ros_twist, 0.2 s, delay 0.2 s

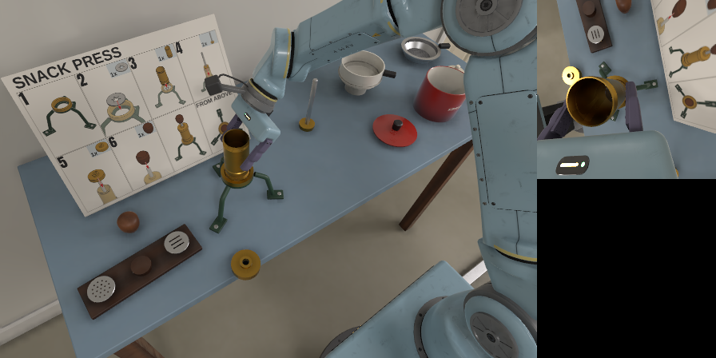R 583 154 164, 5 65 -76, 100 -5 2, 68. Camera 171 380 678, 46 -37 -81, -58 -82 5

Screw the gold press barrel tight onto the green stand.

twist: {linear: {x: -0.015, y: 0.043, z: 0.013}, angular: {x: -0.85, y: -0.27, z: 1.24}}
gripper: {position: 0.068}
